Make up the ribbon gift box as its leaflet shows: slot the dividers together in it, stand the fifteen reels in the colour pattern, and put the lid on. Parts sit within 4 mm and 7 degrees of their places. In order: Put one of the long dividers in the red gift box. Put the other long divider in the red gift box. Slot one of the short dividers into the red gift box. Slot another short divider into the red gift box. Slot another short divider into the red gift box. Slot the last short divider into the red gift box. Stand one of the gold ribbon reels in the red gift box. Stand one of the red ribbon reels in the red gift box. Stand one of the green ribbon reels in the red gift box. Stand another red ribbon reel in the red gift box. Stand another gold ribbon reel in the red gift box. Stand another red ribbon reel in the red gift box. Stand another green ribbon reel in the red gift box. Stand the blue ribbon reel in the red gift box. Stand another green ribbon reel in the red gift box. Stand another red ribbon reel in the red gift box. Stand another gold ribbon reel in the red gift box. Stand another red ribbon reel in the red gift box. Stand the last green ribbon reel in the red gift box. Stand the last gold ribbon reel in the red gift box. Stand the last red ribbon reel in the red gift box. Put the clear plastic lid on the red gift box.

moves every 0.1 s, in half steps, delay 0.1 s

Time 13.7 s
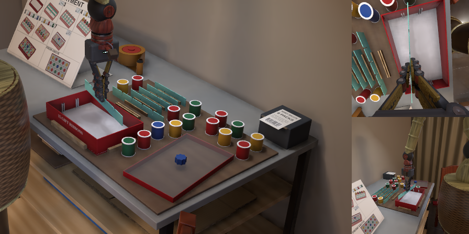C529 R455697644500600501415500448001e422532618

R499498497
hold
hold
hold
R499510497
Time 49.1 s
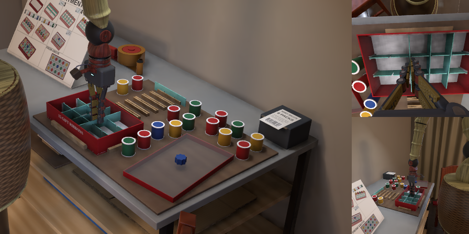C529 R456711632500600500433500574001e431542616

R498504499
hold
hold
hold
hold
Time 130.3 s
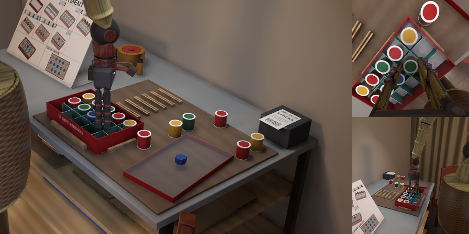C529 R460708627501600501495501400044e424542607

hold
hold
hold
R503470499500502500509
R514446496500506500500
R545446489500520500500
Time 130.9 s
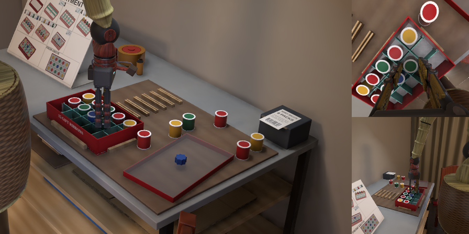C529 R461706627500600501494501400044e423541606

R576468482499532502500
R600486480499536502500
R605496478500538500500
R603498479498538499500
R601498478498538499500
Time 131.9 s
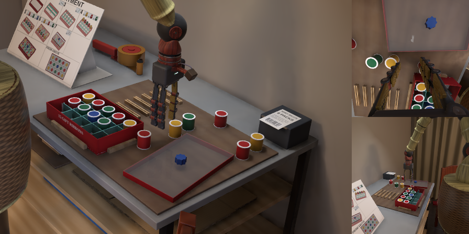C529 R509699617500600500437500422053e444549598

R600498480501536498500
R600496480501536498500
R598498479499538497500
R599498481499538497500
R599498481499538497500
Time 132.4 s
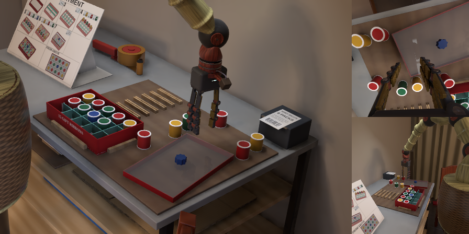C529 R536699612500600501414500449053e458562595

R597496480499536497500
R590498481499534497500
R569498485499528497500
R545498489499518497500
R521494496500508496500
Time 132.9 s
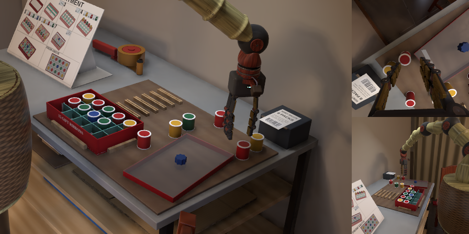C529 R561700607499600500402499479053e470578593

hold
R496494500501500498500
hold
hold
hold
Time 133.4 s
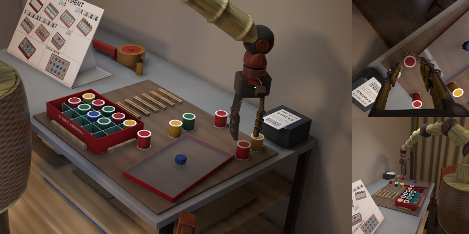C529 R564700606501600501402501482053e471580592

R497496501
R496496502
R496494502
hold
hold
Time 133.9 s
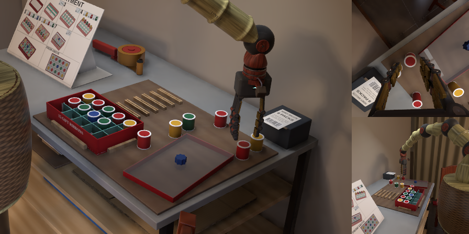C529 R564700607501600501402501482053e471580592

hold
R497518501
R498536499500500500477
R497540498
R498524499
R496510500
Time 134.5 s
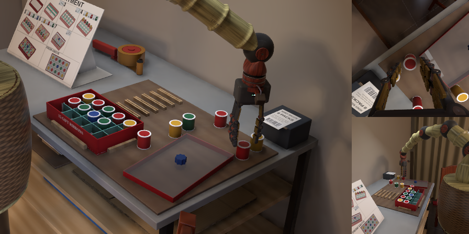C529 R564706607500600500402500482053e473585593

hold
hold
hold
hold
hold
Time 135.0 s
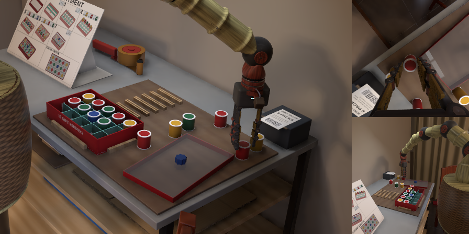C529 R564708607500600501402501482040e473586593

R498470499
R496442500
R486414501
R466412503
R439436506
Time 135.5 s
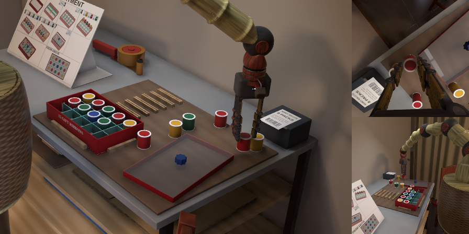C529 R563698607501600501402501482039e470578592

R409470509
R392494511
R393496512
R393498509
R393500509
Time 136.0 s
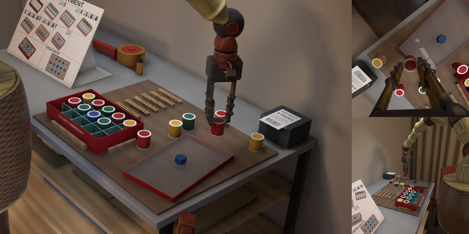C529 R541690609502600501402502482039e457558593

R393498512
R393498512
R393498512
R392500511
R394500510
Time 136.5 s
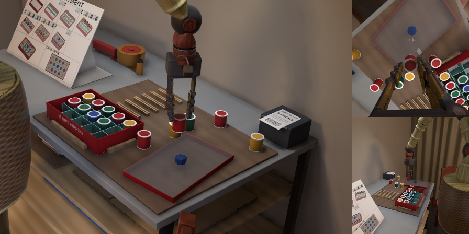C529 R513691612501600501402502482039e443545595

R394498510
R394498510
R393500512
R399500511
R406498510
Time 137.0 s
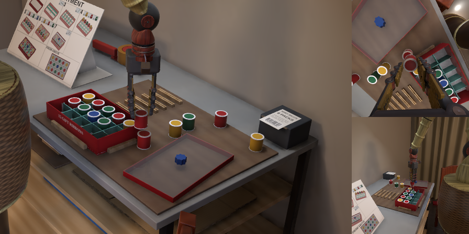C529 R485692615501600500402501482039e428536596

R427498506
R451498504
R477498503
hold
hold
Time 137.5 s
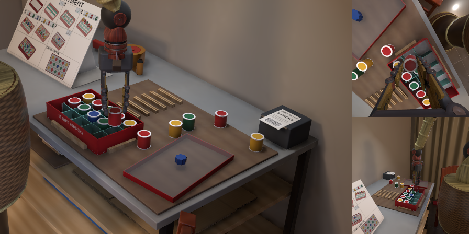C529 R469692617501600501402501482039e420532597

hold
hold
hold
R497496498
R498498496
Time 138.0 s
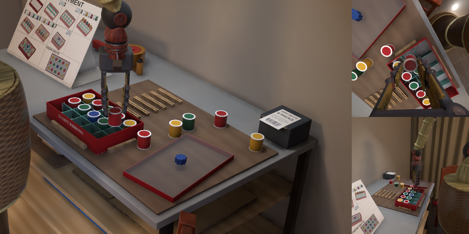C529 R469692617500600501402501482039e420532597

hold
hold
hold
R498522499500498500500
R498546499500494500500
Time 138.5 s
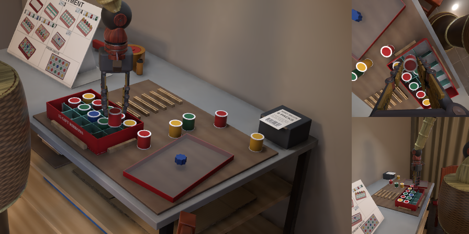C529 R469692617500600501402501482039e421532597

R498556499
R500546500
R498534499501498498500
R497524498501498498510
R498514499501500498505
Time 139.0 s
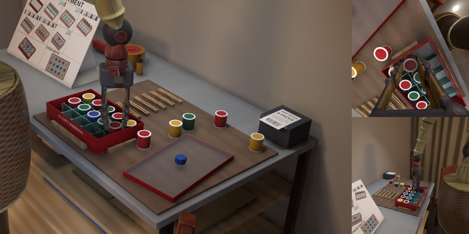C529 R469705617500600500402500479039e428541600

R497506501
R497500501
Re494512503
hold
hold
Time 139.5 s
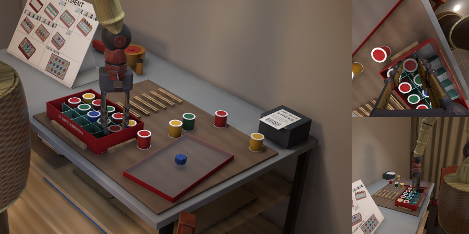C529 R469708617500600501402501479044e429543601

hold
hold
R503470499500502500509
R514446499500508500500
R548446500500520500500
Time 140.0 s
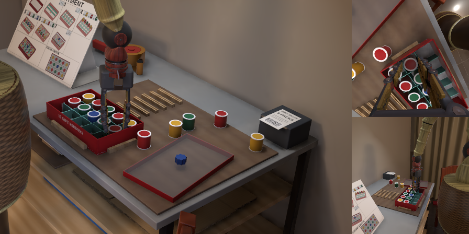C529 R470704617501600501402501480044e428542600

R579468500499532502500
R601486501499538502500
R606496501500540500500
R604500500499538497500
R601498501499538497500
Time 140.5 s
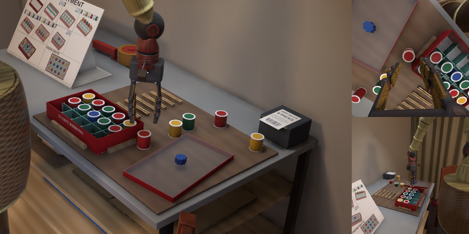C529 R493699617500600501401500511053e435542598

R601496501499538497500
R601496501501538498500
R601498501501538498500
R603498502499540497500
R603498502499540497500
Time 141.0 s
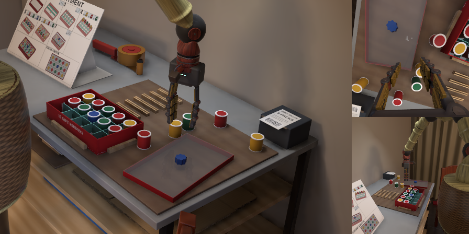C529 R521699618499600501411499545053e449553598

R600498503499538497500
R598498502501538498500
R601498501501538498500
R601498501499538497500
R601498501499538497500
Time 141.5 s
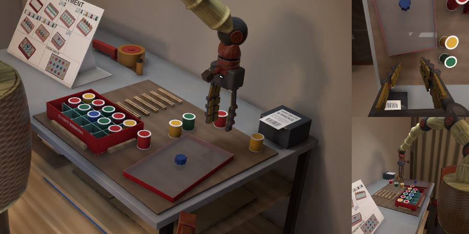C529 R550699618499600501433499574053e463569599

R598498502500536496500
R591498502500534496500
R572496503499528497500
R550496501501520498500
R523496500
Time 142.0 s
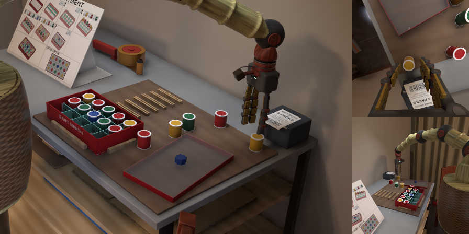C529 R574700619499600500458500591053e475592599

hold
R496494500499500497500
Re498530503
hold
hold
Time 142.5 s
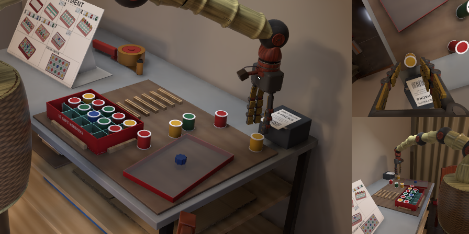C529 R576700619500600500460500592053e477597599

R496516500
R494534499500500500477
R494538499
R498524499
R496508500
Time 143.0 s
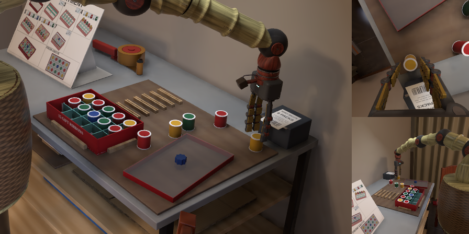C529 R576707619500600500460500592053e477602599

hold
R494494499501500498500
hold
hold
hold
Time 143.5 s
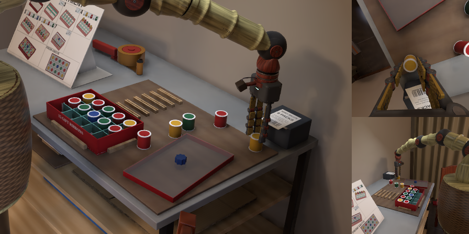C529 R576708619501600501460500592039e477603599

R496494500
hold
R493492500
hold
hold
hold
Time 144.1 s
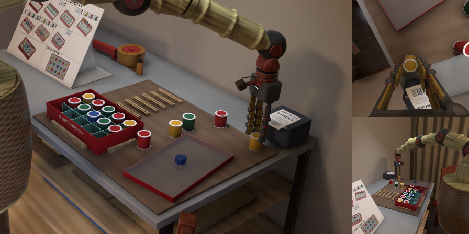C529 R575708619501600501460500592039e477602599

R496466500e498506503
R492434498498502499500
R478408499498504499500
R454412496498506499500
R427440494497506498500
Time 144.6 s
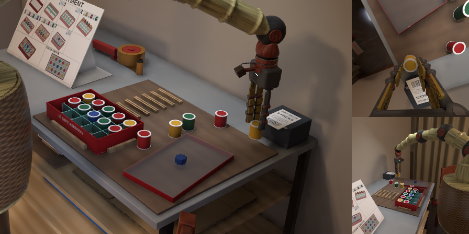C529 R573695619502600500462501593039e475592599

R405474493497506498500
R391496492496506500500
R387496492496506500500
R385498491496506500500
R383498490497508501500
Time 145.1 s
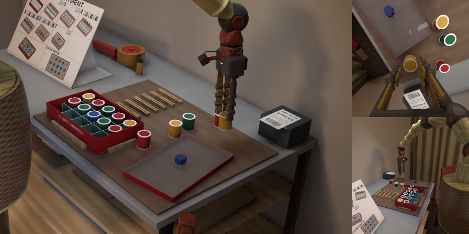C529 R547690617505600496468505594039e459564598

R385498491497508501500
R385498491496506500500
R385498491496506500500
R385498491496508500500
R385498491496508500500
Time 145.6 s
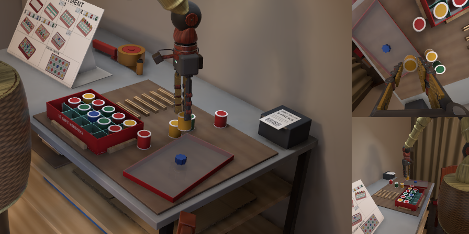C529 R516691614507600493474508596039e442548598

R385500491496506500500
R385500491497506501500
R385498491497508501500
R387498492496508500500
R387500492496506500500
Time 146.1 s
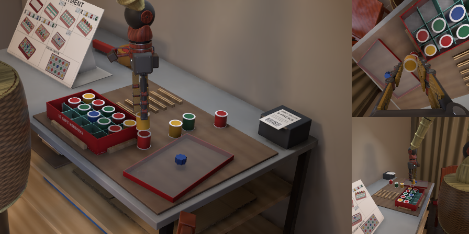C529 R486691612508599490481512597039e425538598

R387500492496506500500
R392498490496506500500
R414498492497506501500
R440500495
R469500498
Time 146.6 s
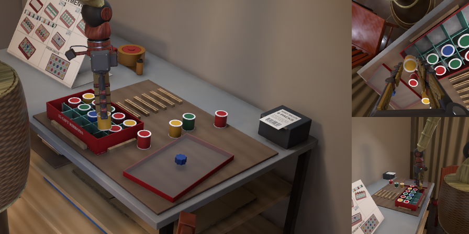C529 R460692610509599486486515598039e409533597

hold
hold
hold
hold
hold
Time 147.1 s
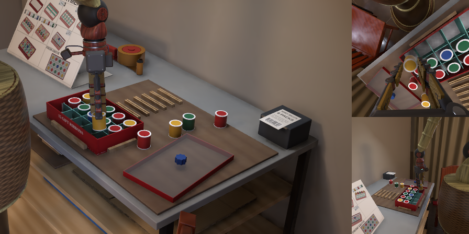C529 R458692610508599486486515598039e407532597

hold
R501500498
hold
hold
hold
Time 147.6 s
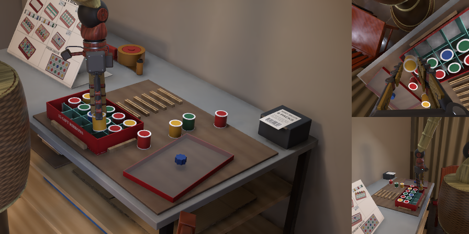C529 R458692610508599486486515598039e408533597

hold
R498518499500504500500
R498538499501506498500
R498544499501506498500
R498536499
R497528498
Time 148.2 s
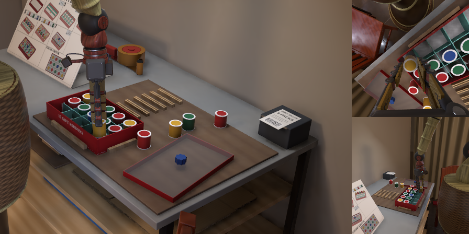C529 R458699610507599486489515598039e411537599

R498522499
R499520497
R499518497500500500510
R499510497500500500506
hold
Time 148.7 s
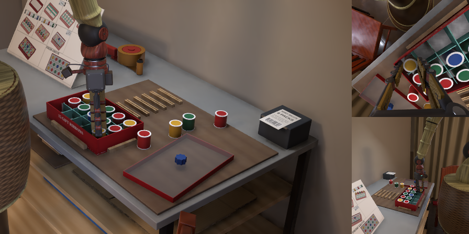C529 R458706610507599486490515598039e415543600

hold
hold
hold
R498496499498500499500
R500494500493494500500
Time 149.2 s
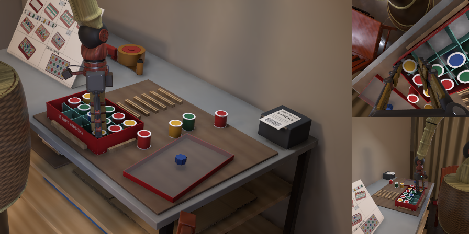C529 R458707610507599486490515598045e415543600

R501490503489490503500
R501488505485488505500
R501490503485488505500
R501494494492492502500
R501496487
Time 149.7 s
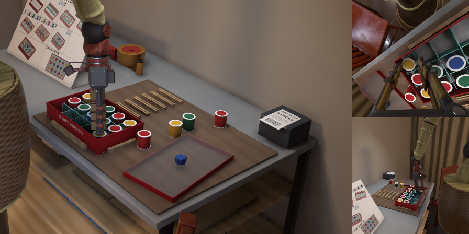C529 R458705611506597476481524595045e416544604

R499498486500500500500
hold
hold
hold
hold
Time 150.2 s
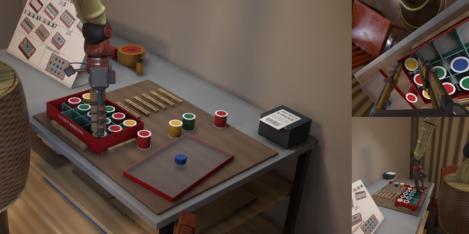C529 R459705609506597475480525595045e416544604

R507474508500500500508
R520454521502500501500
R553458536504500500500
R583478541506500501500
R599494544508502502500
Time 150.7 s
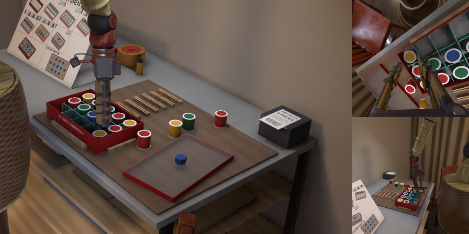C529 R464699613506597477480524595047e416541604

R602500543508502502500
R599500544509502501500
R598496543510500499500
R596496542510500499500
R598498543509500501500
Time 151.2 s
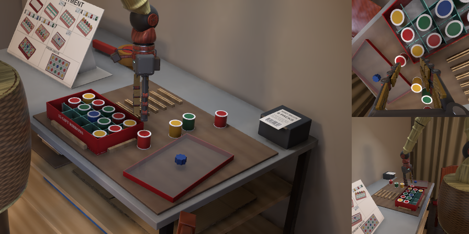C529 R491699625503599483481517597053e431547608

R598500543509502501500
R599498544510502499500
R598498543510500499500
R598498543510500499500
R597498545507500500500
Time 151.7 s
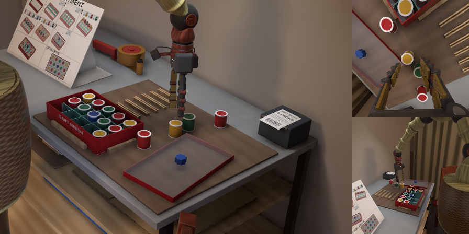C529 R518699637501600491481509598053e446559611

R597496545507500500500
R593498543510502499500
R586498539510502499500
R566498529
R544496519504500498500
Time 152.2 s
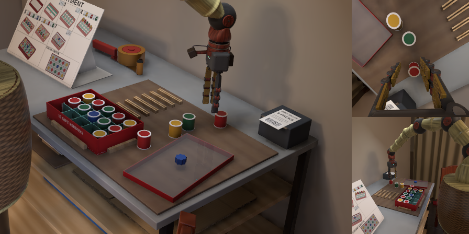C529 R544700649500600498482502598053e461576615

R518496508
R503494502
hold
R497496501501500498500
R497500501
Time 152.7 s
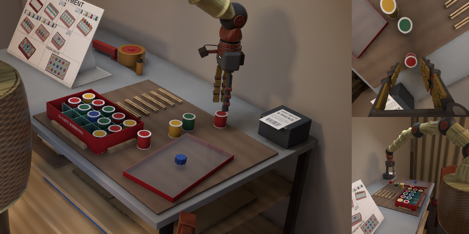C529 R551700651500600500482500598053e464581616

R497516501
R497534501501500498477
R496538500
R496526500
R498508499
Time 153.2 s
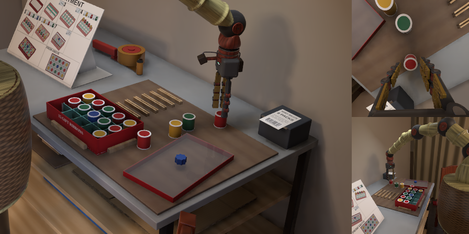C529 R551706651501600500482500598053e465585616

R496500500
hold
hold
hold
hold
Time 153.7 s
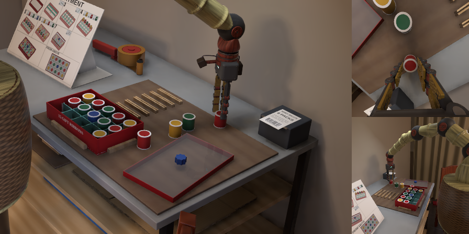C529 R551708652501600501482500598039e465586616

hold
hold
hold
R496494500
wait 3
R498466499
R495434497
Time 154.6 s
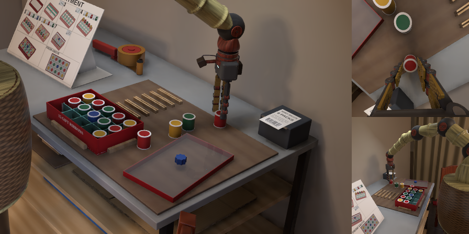C529 R550708652501600501482500598039e465586616

R481410493
R455414485
R426440476
R403474469
R389496463
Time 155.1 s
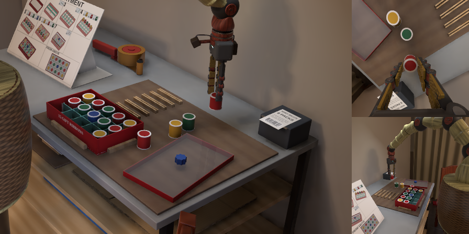C529 R542690649502600501482499598039e457567613

R389498463
R389498463
R389500463
R389500463
R389500463
